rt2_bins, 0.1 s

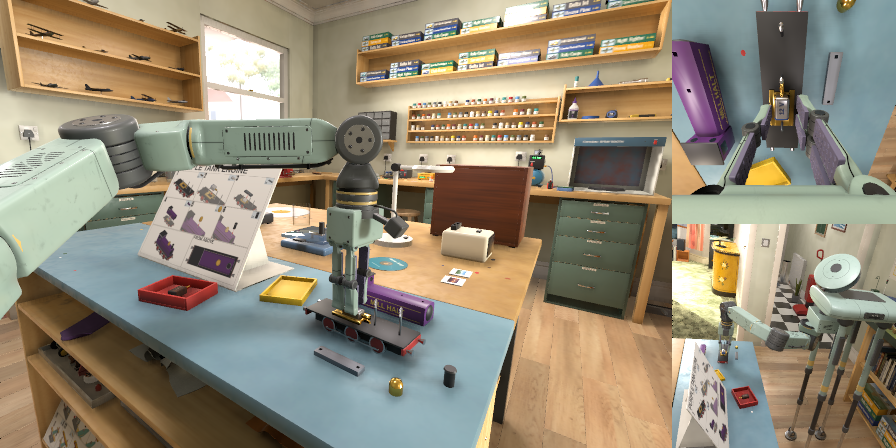R 695 -49 70, 0 0 -100, -100 7 0, 31. Base. Camera 258 -315 294, 80 56 -20, 57 -82 2

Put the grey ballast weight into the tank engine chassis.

0 119 125 128 128 128 128 189 128 128 128
